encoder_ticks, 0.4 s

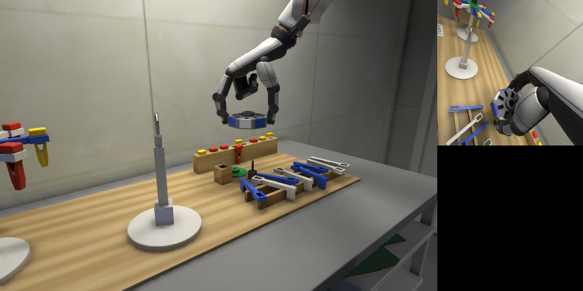R joints 1 25 89 24 61 -96, 693 114 199, 0 -1 -100, 54 84 -1, 90, tips 22 10 177, 34 121 178, 9 121 178, -15 61 80, -31 59 73. Torso joints 461. Base. Camera 64 407 329, 91 -31 -29, -33 -94 -2
2057,2337,3057,2317,2739,955,90,22,10,177,34,121,178,9,121,178,-15,61,80,-31,59,73,461,0,0,2048

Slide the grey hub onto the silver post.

1932,2213,3153,2276,2622,1226,75,23,35,176,33,109,178,9,108,176,-14,60,79,-30,59,72,461,0,0,2048
